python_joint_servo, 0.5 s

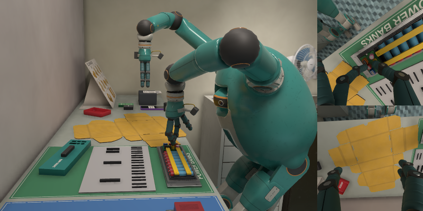R joints 154 64 -113 106 -55 77 151, 465 -129 211, 0 0 -100, 0 100 0, 126, tips 0 -75 146, 12 74 147, -12 74 147. L joints 121 84 -98 134 -82 69 126, 373 208 51, -4 -5 -100, 60 80 -7, 55, tips 0 13 145, 12 -104 128, -12 -13 147. Torso joints 390. Base. Camera 538 1155 386, -11 -97 -22, -99 10 3
right.servo_j([2.692, 1.110, -1.964, 1.848, -0.963, 1.338, 2.629])
right.gripper.move(0.126)
right.move_thumb(0.000, -0.075, 0.146)
right.move_index(0.012, 0.074, 0.147)
right.move_middle(-0.012, 0.074, 0.147)
left.servo_j([2.104, 1.459, -1.713, 2.334, -1.437, 1.210, 2.197])
left.gripper.move(0.055)
left.move_thumb(0.000, 0.013, 0.145)
left.move_index(0.012, -0.104, 0.128)
left.move_middle(-0.012, -0.013, 0.147)
torso.move(0.390)
base.move(0.000, 0.000, 0.000)

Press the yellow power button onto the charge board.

right.servo_j([2.691, 1.110, -1.964, 1.845, -0.963, 1.339, 2.627])
left.servo_j([2.090, 1.454, -1.718, 2.330, -1.450, 1.199, 2.196])
left.gripper.move(0.057)
left.move_thumb(0.000, 0.016, 0.148)
